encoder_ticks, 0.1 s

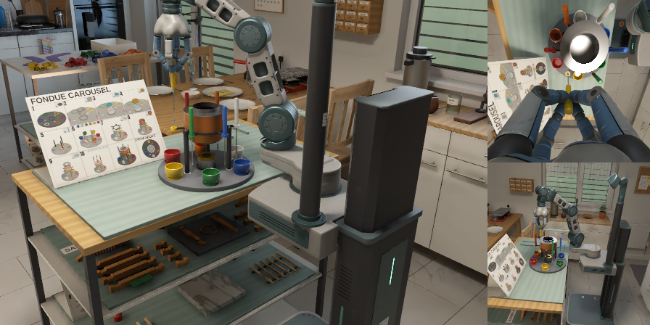R joints 0 -36 11 54 -1 113 -97, 497 201 377, 3 1 -100, -70 71 -1, 7, tips 0 -14 156, 13 0 157, 0 13 157, -13 0 157. Torso joints 588. Base. Camera -762 990 673, 70 -60 -39, -65 -76 1
2044,1636,2171,2666,2036,3336,942,7,0,-14,156,13,0,157,0,13,157,-13,0,157,588,0,0,2048

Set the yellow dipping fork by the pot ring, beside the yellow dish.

2046,1633,2170,2675,2035,3328,945,0,0,3,147,-14,0,139,0,-14,139,13,0,140,588,0,0,2048
